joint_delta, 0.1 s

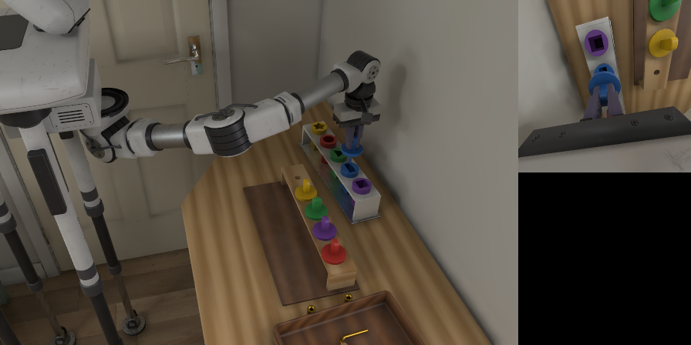R joints 42 107 -89 61 -76 99 -74, 863 -115 178, 1 0 -100, -100 -7 -1, 11. Torso joints 589. Camera 378 -1072 943, 18 75 -64, 97 -24 -1

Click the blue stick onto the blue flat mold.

R501495497501497495500489
